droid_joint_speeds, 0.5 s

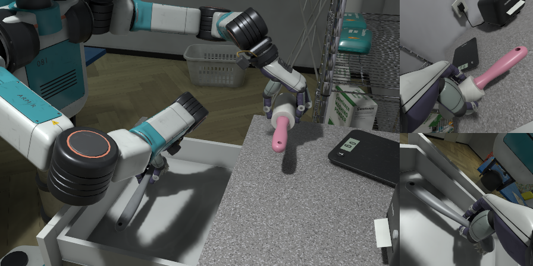R joints 75 13 -97 102 106 -92 -104, 284 27 827, 0 -1 -100, -97 -24 1, 11, tips 15 34 121, 21 61 122, 4 59 122, -12 58 120, -27 60 108. L joints 74 50 -64 111 48 -88 64, 571 202 990, 0 0 -100, -98 -18 0, 48, tips 15 -13 122, 20 -77 123, 4 -76 123, -12 -77 119, -28 -74 107. Torso joints 383. Camera 758 -618 1433, -39 77 -51, 89 45 -1

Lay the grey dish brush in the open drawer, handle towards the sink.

[-0.08, -0.02, -0.08, -0.10, -0.10, 0.06, -0.08, 1.00, 0.000, 0.000, 0.000, 0.000, 0.000, 0.000, 0.000, 0.000, 0.000, 0.000, 0.000, 0.000, 0.000, 0.000, 0.000, 0.01, 0.00, 0.00, 0.00, 0.00, -0.01, 0.00, 0.64, 0.000, 0.000, 0.000, 0.000, 0.000, 0.000, 0.000, 0.000, 0.000, 0.000, 0.000, 0.000, 0.000, 0.000, 0.000, -0.003]
